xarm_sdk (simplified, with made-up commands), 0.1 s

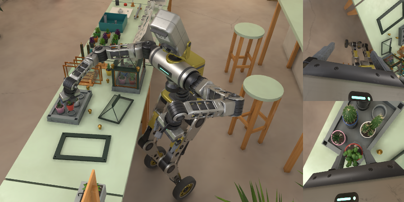R 543 -360 114, 0 -34 -94, -100 -2 1, 50. L 420 375 382, 0 -26 -97, 0 -97 26, 110. Base. Camera 994 979 1315, -48 -58 -66, -79 61 4
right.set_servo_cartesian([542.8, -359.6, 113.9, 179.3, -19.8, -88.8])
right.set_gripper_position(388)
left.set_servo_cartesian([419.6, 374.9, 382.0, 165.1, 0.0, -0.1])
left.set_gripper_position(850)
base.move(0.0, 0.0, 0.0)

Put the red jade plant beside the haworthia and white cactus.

right.set_servo_cartesian([546.7, -364.0, 94.4, 179.9, -20.3, -90.1])
right.set_gripper_position(311)
left.set_servo_cartesian([419.4, 374.9, 382.0, 165.1, 0.0, -0.1])
